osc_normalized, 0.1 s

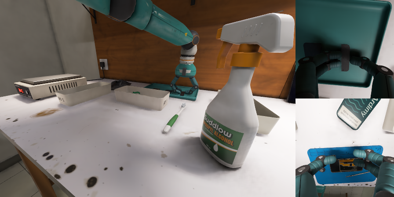R 488 -232 838, 1 -2 -100, 25 -97 3, 35, tips 0 -27 129, 12 26 130, -12 26 130. L 699 204 756, 10 4 -99, 16 -99 -3, 16, tips 0 19 130, 12 -14 130, -12 -15 131. Base. Head 34 21. Camera 169 52 925, 77 53 -35, 56 -83 0

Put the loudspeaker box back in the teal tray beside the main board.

[0.000, 0.000, 0.000, 0.000, 0.000, 0.000, 0.44, 0.000, 0.000, 0.000, 0.000, 0.000, 0.000, 0.000, 0.000, 0.000, 0.000, 0.000, 0.000, 0.000, 0.000, 0.000, 0.58, 0.000, 0.000, 0.000, 0.000, 0.000, 0.000, 0.000, 0.000, 0.000, 0.000, 0.000, 0.000, 0.000, 0.000]
